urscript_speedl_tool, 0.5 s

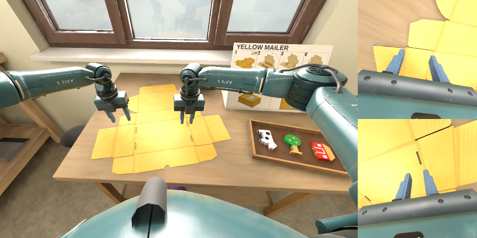R 32 446 419, -4 100 -2, 100 5 6, 27. L -247 447 433, 6 100 0, 99 -6 11, 55. Base. Head -8 46. Camera 1257, 0 72 69, 100 0 0

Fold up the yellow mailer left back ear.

speedl(in_tool([0.150, -0.085, 0.061, 0.09, -0.01, -0.19]), a=5) # right
rq_move(186) # right
speedl(in_tool([0.050, -0.009, 0.077, -0.04, 0.01, -0.08]), a=5) # left
rq_move(127) # left
set_base([0.000, 0.000, 0.000])
set_head([0.00, 0.00])
